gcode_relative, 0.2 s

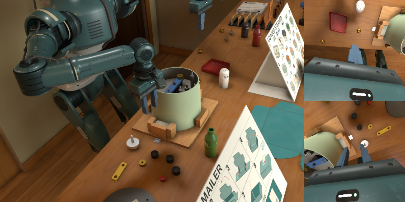R 449 -221 178, 1 1 -100, -21 -98 -1, 34. L 425 268 257, -1 0 -100, -16 -99 0, 0. Base. Camera 882 -836 761, -45 66 -60, 86 50 -10

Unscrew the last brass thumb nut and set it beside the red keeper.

T1 G91 G1 X-1.3 Y49.8 Z25.4 A-0.2 B-0.2 C-14.9 S34.1
T2 G91 G1 X0.0 Y0.0 Z0.0 A0.0 B0.0 C0.0 S0.4
